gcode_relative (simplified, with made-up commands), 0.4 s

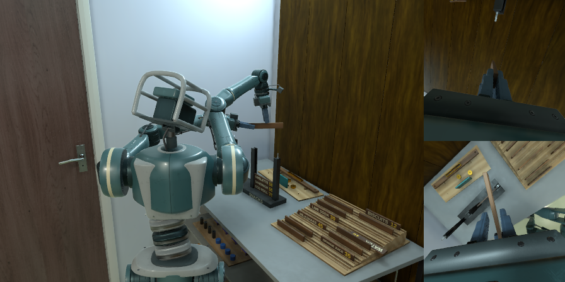R 491 -407 441, 0 -18 -98, -100 -3 0, 24. L 490 -339 409, 3 -98 -22, 100 3 0, 7. Base. Camera -1221 -121 918, 95 -2 -32, -2 -100 -1

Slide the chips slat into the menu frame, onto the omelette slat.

T1 G91 G1 X-0.1 Y0.5 Z-17.8
T2 G91 G1 X0.0 Y0.0 Z0.0 A0.0 B0.0 C0.0 S0.0
